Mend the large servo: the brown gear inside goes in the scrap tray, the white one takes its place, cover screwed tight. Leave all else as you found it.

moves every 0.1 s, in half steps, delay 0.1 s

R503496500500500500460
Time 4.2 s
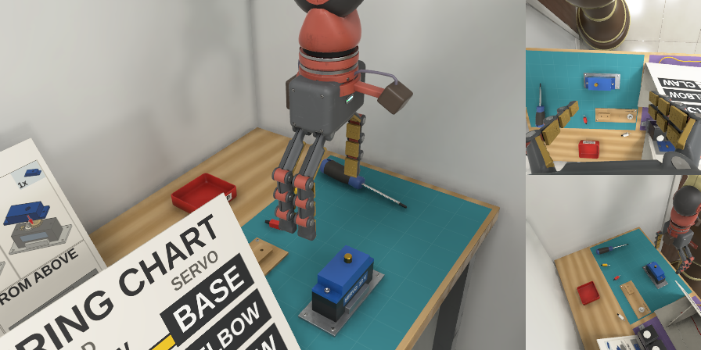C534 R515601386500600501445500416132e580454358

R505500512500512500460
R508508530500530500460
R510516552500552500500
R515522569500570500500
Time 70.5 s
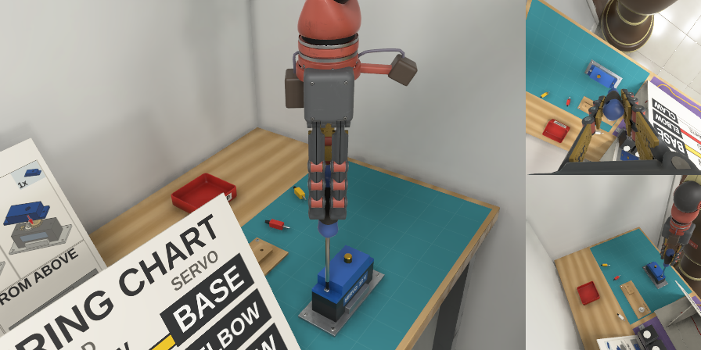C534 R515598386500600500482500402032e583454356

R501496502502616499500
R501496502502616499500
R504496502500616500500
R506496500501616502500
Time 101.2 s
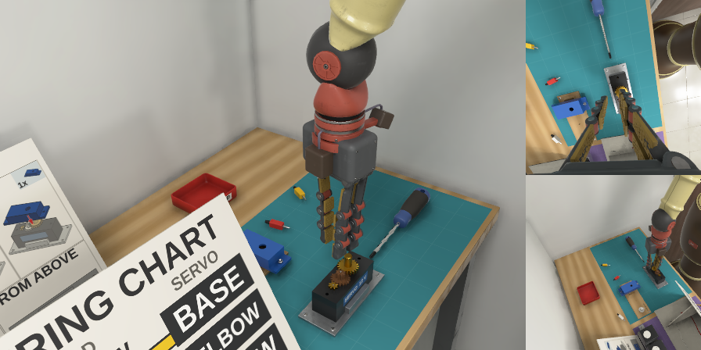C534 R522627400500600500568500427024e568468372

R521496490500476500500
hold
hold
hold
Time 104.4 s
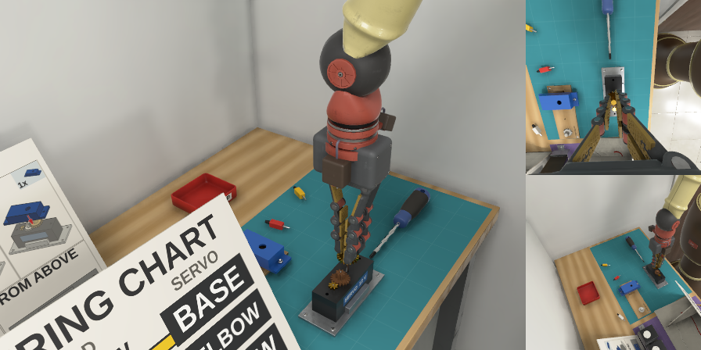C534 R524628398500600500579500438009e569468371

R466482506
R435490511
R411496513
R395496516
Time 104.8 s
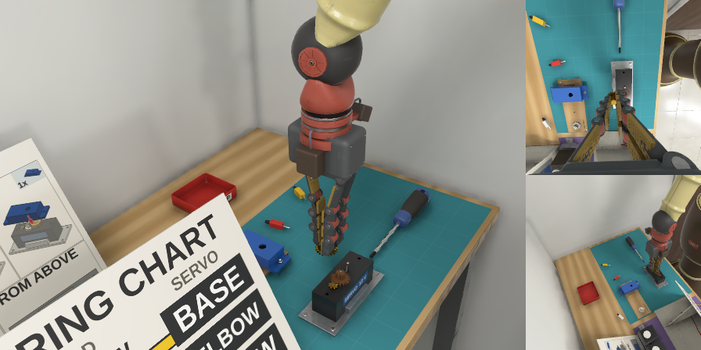C534 R514625399501600500579500438009e567468371

R388496517
R392496516
R402500515
R423516511
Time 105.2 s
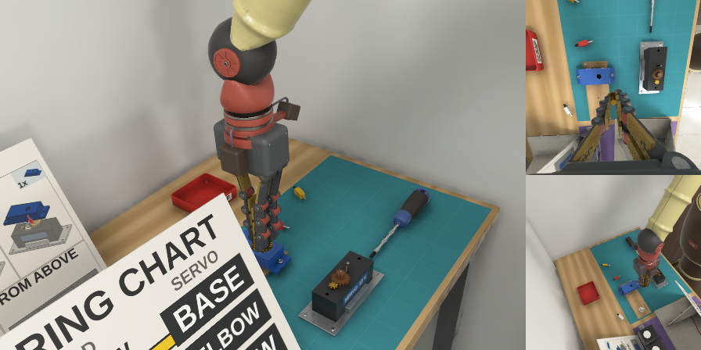C534 R490625403501600500579499438009e554476372

R444536509
R470548505
R493550501
R506542500
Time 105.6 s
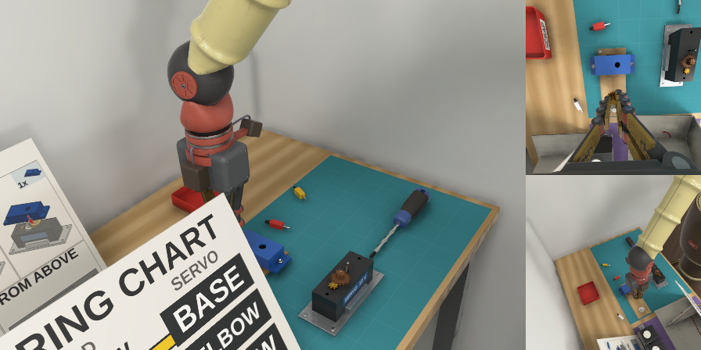C534 R479634404501600500579499438009e545487374

R506528500
R503512500
R503502500
hold
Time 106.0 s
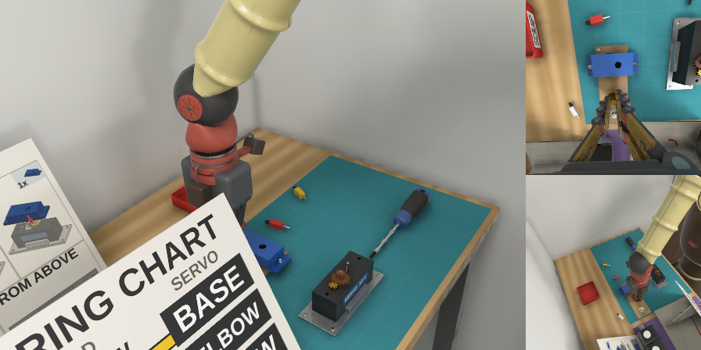C534 R479640404500600500579500438009e543491375

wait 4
R503498500
R501500502
R500502500
R501502502
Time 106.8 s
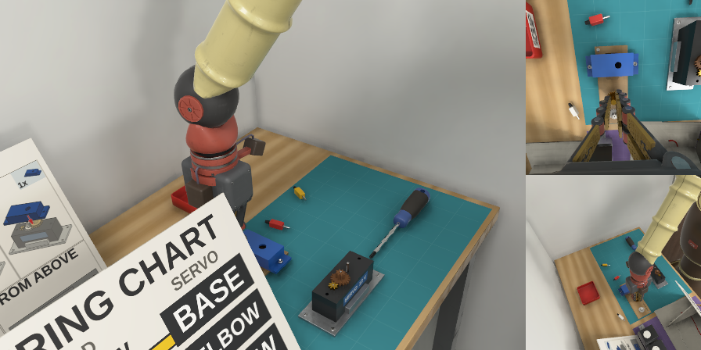C534 R479640404500600500579500438009e542491375

R503502500
R503502500
R503504500
R503506500
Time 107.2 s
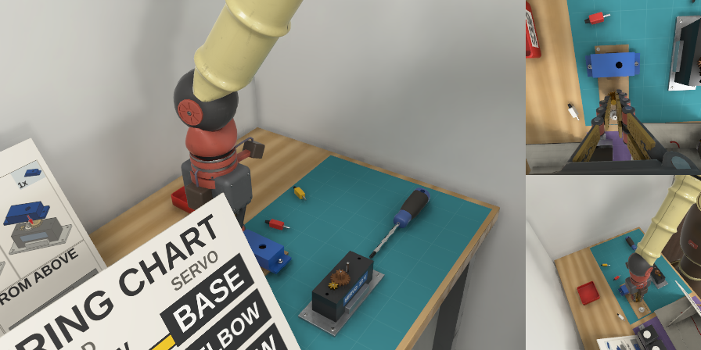C534 R479641405500600500579500438009e542492376

R503504500
hold
hold
hold
hold
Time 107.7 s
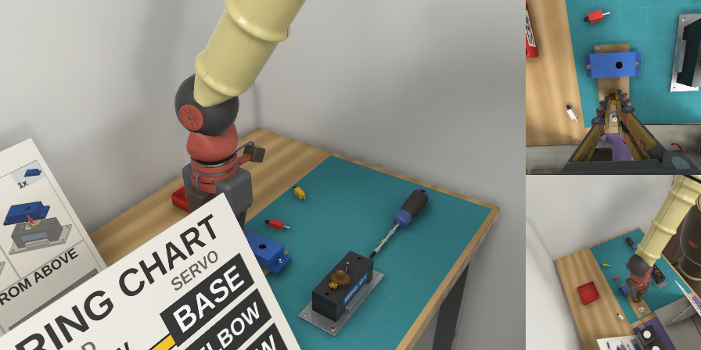C534 R479643404500600500579500438009e541493376

R503498500500500500516
hold
R503496500
hold
hold
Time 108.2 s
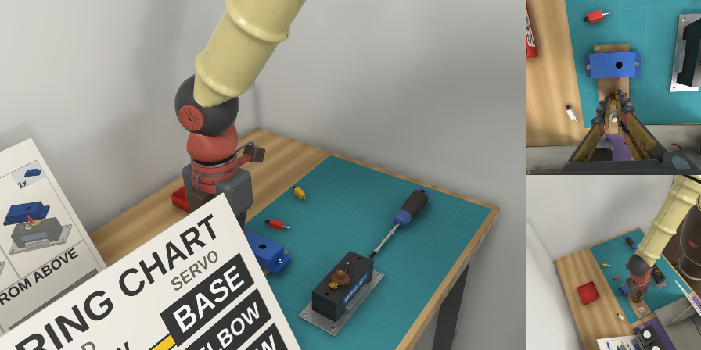C534 R479643404500600500579500438010e541493376

hold
hold
hold
hold
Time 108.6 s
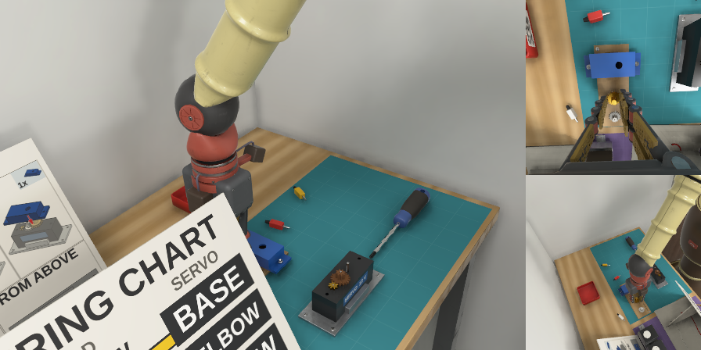C534 R479643404500600500579500438025e541493376

hold
R503488500
R503480500
R501472502
R503466500
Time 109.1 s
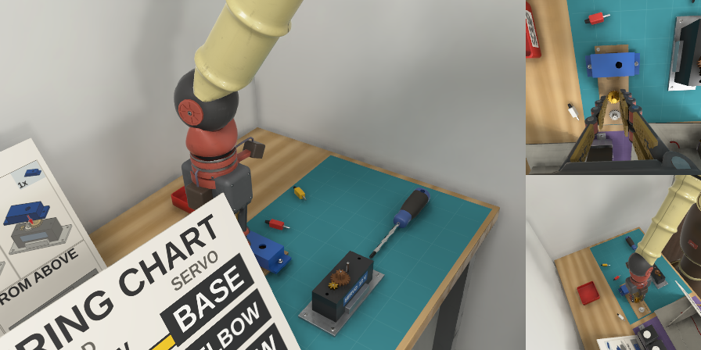C534 R479640404500600500579500438025e542492376

R503456500
R509448498
R539452490
R577462482
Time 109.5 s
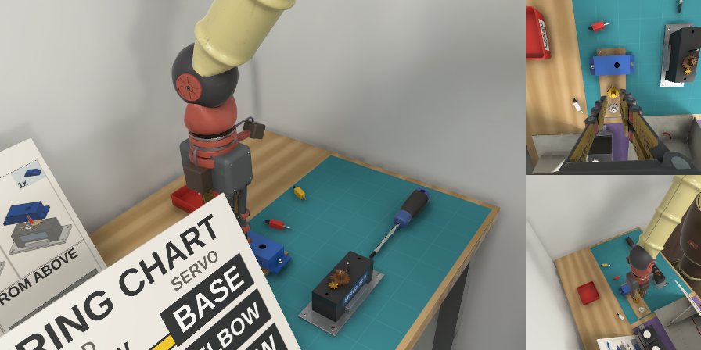C534 R480631404500600501579500438025e545486374

R603478475
R611490473
R605498475
R592498478
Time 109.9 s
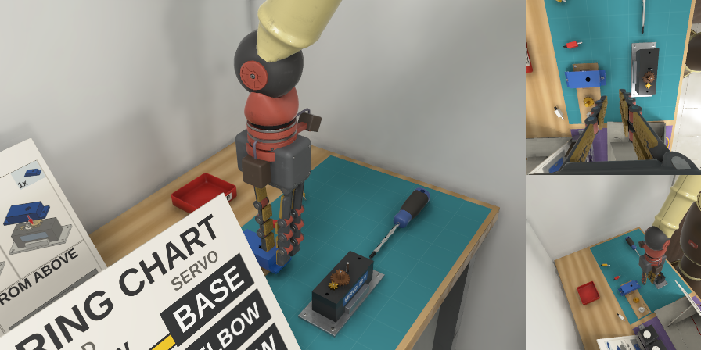C534 R502628399499600501579501438025e557475371

R581498480
R569498482
R555502487
R540504492
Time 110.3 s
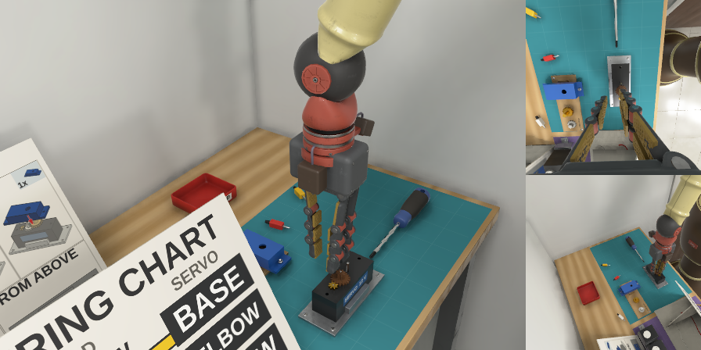C534 R518628394499600500579501439025e565469369

R520502496
R507498499
hold
hold
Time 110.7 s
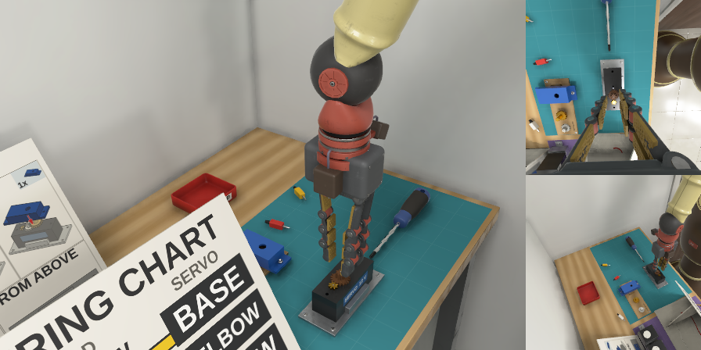C534 R522629394500600500579500438025e567469369

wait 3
R501512502
R501526502
R503530500
R503522500
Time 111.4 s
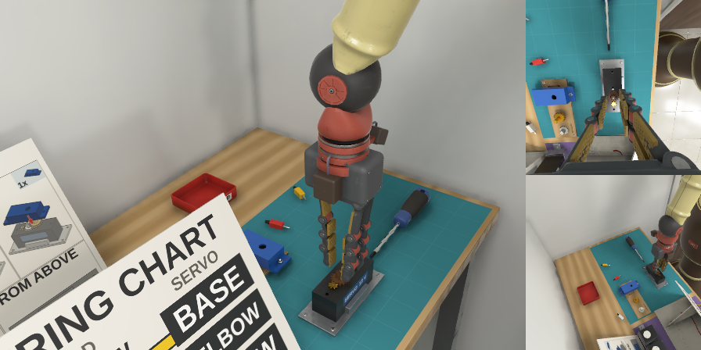C534 R522632394501600500579500438025e565471370

R504510499
hold
R503496500
R503498500500500500475
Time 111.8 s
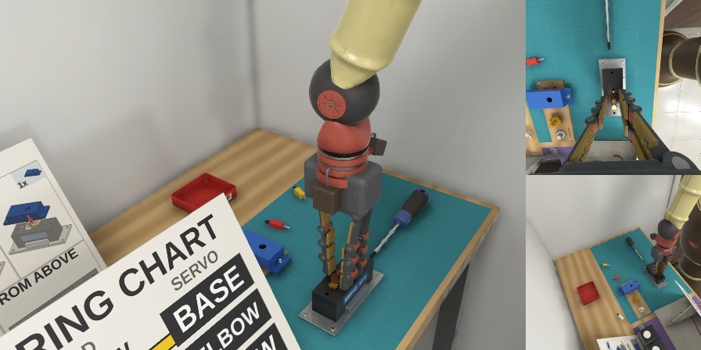C534 R521635394500600500579500438025e563473371

hold
hold
hold
hold
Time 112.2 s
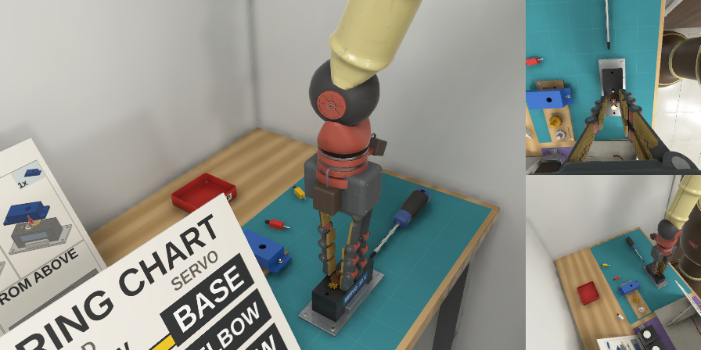C534 R521636394501600500579500438025e563473371

hold
hold
hold
hold
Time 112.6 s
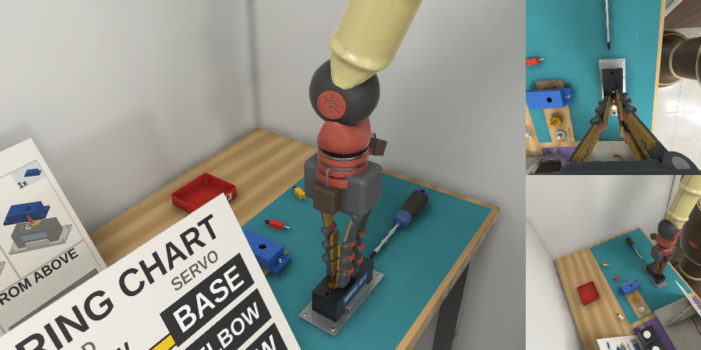C534 R521636394500600500579500438012e563473371

hold
hold
hold
R503490500
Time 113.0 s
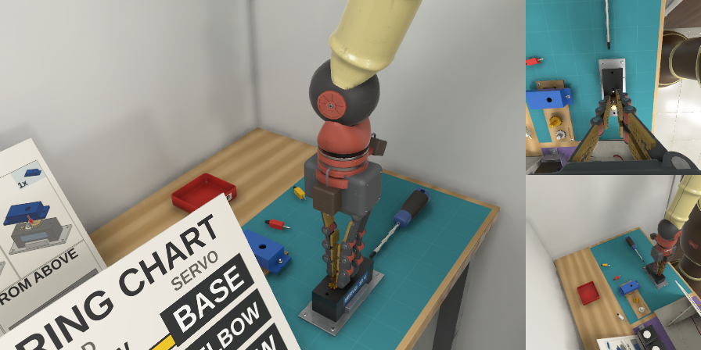C534 R521636394500600500579500438012e563473371

R503484500
R503478500
R503476500
R503474500
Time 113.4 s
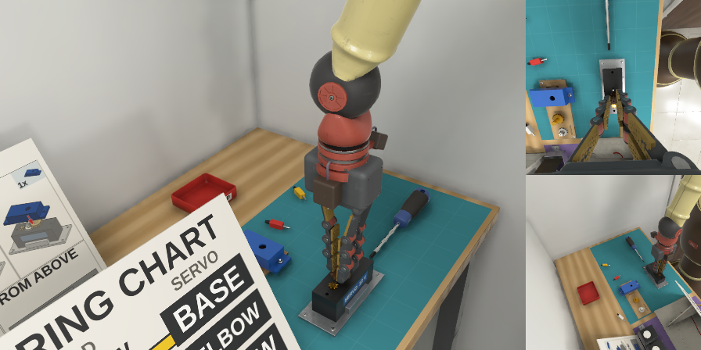C534 R521632394500600500579500438012e565471370

R500472503
R489474515
R477480528
R460488548
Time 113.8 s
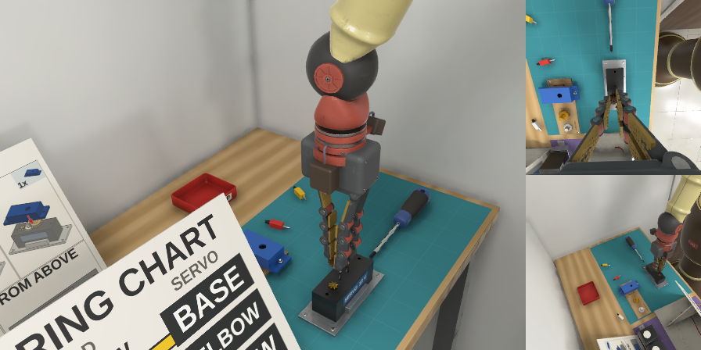C534 R520627396500600500579500438012e567468369

R445494568
R433496582
R428498585
R427496587
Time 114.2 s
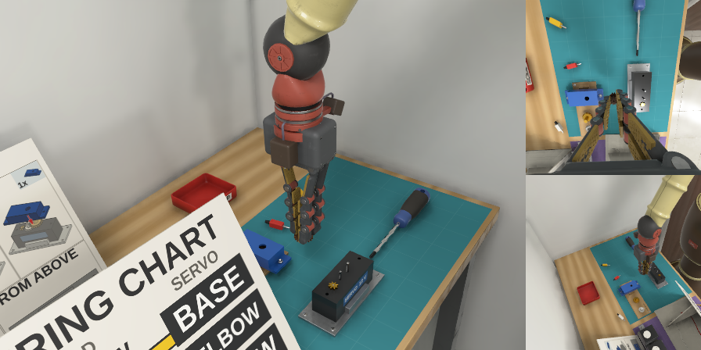C534 R507627411501600500579499438012e562473376

R427496587
R427496587501500504500
R427498587
R425496588
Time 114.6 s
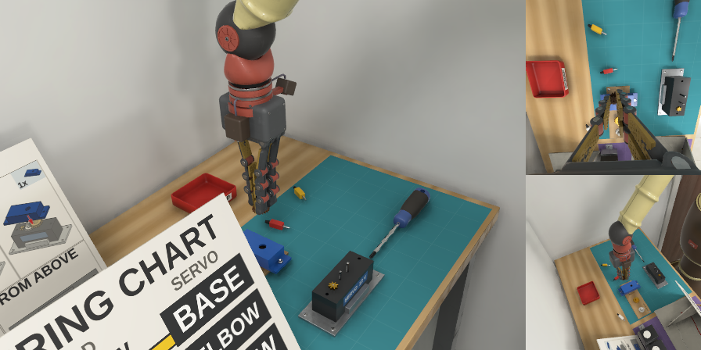C534 R490627430500600499579499438012e554483386

R425496588
R428496585
R433498582
R438498575
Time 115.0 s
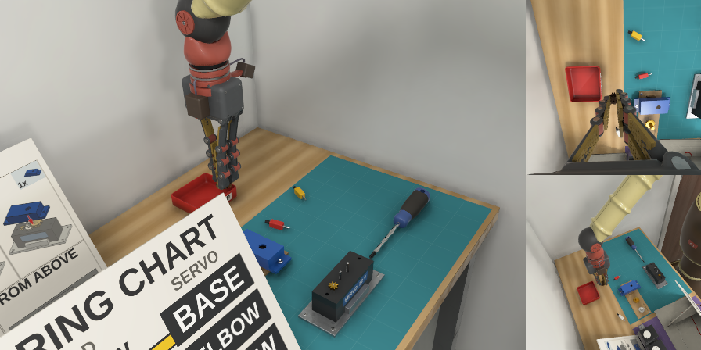C534 R474627449501600499579499438012e546498395

R446502565
R458516549
R473530533
R487536516
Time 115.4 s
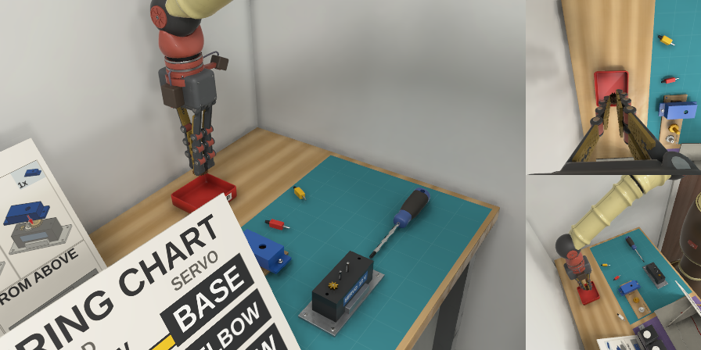C534 R463630462500600499579499438012e540515402

R497530503501498502500
R503516497
hold
R502496499
